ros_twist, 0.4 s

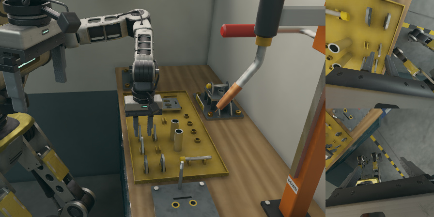R 349 -257 396, 0 0 -100, 0 -100 0, 110. L 419 102 89, 0 0 -100, -90 -44 0, 30. Base. Camera 683 -681 653, -22 84 -50, 96 27 4

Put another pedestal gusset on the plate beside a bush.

right_twist: {linear: {x: 0.000, y: 0.000, z: 0.000}, angular: {x: 0.00, y: 0.00, z: 0.00}}
right_gripper: {position: 0.110}
left_twist: {linear: {x: 0.000, y: 0.000, z: -0.072}, angular: {x: 0.00, y: 0.00, z: 0.00}}
left_gripper: {position: 0.030}
cmd_vel: {linear: {x: 0.000, y: 0.000}, angular: {z: 0.000}}
